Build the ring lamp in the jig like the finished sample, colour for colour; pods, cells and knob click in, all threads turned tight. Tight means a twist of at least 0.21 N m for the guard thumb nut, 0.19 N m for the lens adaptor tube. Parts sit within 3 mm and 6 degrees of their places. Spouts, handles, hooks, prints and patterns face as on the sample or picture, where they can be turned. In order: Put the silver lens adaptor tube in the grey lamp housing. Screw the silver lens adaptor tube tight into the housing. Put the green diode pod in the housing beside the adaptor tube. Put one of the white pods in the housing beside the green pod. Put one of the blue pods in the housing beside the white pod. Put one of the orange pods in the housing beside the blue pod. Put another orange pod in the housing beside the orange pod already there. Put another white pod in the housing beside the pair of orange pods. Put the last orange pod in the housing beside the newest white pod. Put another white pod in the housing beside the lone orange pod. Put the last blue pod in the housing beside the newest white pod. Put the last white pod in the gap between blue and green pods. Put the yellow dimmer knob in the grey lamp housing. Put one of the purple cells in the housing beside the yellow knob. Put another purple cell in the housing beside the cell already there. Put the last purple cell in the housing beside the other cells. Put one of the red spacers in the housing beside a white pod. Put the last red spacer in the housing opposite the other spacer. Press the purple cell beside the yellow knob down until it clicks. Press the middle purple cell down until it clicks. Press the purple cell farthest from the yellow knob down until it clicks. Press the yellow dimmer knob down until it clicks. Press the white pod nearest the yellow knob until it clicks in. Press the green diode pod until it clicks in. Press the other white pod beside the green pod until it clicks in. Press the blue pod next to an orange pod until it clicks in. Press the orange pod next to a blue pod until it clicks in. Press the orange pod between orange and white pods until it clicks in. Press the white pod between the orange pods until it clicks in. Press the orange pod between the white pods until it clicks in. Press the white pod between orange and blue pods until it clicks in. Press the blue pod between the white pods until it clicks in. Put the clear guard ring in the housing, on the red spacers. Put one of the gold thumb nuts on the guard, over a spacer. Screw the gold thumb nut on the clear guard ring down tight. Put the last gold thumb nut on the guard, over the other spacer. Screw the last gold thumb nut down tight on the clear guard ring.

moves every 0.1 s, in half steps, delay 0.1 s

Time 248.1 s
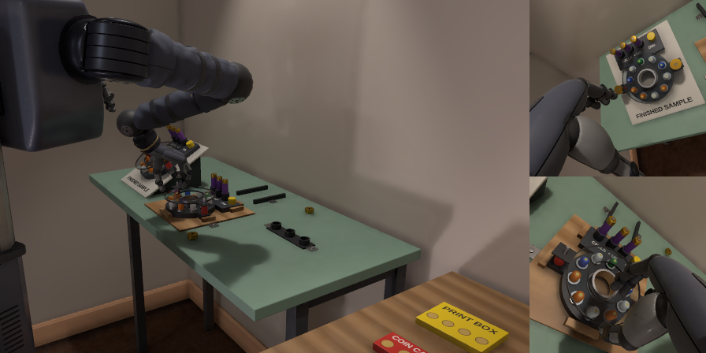C517 R432608587503600502585497553044t515517624i524576625m507577625r490540565l478539559e478532545 L366565634500600500434501425096t515512623i521394624m504394625r487393622l472396602e272523593

R511490477e517488491
R506498489e507496496
hold
hold
hold
Rt500499500i500502500m499499500
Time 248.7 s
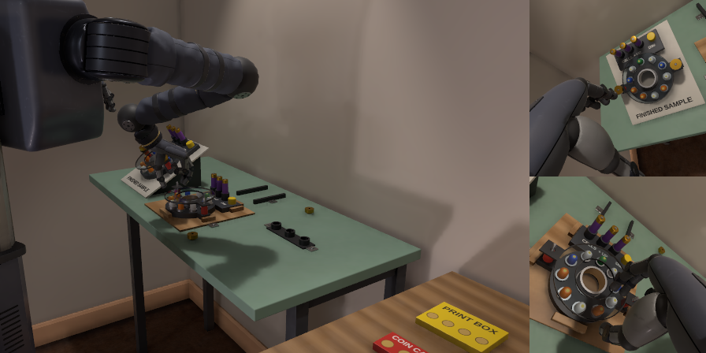C517 R433606584503600502585497553044t515517624i524576625m507577625r490540566l478539559e480531544 L366565634500600500434501425096t515512623i521394624m504394625r487393622l472396602e272523592

Rt499493501i498509502m499491497
Rt499483501i495519501m498475480
Rt500475500i495524499m500469459
Rt501477498i494520497m501480460
Ri496511497m501492474
